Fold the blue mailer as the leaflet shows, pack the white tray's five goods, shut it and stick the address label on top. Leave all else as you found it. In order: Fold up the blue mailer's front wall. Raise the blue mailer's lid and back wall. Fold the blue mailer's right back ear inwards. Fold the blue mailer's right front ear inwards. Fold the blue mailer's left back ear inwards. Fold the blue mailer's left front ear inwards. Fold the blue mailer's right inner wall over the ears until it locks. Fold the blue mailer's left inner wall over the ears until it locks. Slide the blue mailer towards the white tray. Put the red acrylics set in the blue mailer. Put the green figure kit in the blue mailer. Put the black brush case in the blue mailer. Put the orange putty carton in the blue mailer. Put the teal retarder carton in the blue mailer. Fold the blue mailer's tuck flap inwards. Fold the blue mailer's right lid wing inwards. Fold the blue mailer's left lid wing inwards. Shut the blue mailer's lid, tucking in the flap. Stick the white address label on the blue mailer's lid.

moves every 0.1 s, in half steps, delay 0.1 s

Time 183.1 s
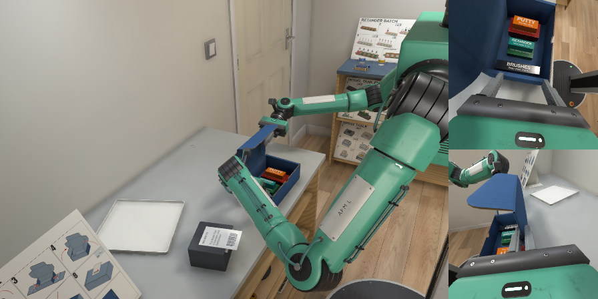C531 R526670539448531421416499555018e647645576 L516689491535580550583498444085e537656381

R506500501501502496522
R520500515507502495500
R534498527511500494500 L504518499
R541498540513500492500 L502496498
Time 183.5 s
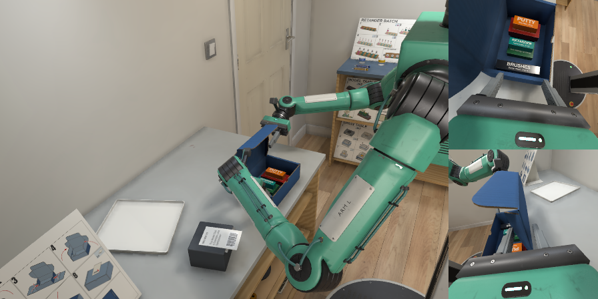C531 R530670542448536422417500555040e651643579 L516689491535580550583498444085e537656381

R540502544516500490500 L497472495499500506478
R556514530529500480500 L480452487506500503500
R572530508543500470523 L461448474510500497462
R561538483542500472500 L450452467513500492500
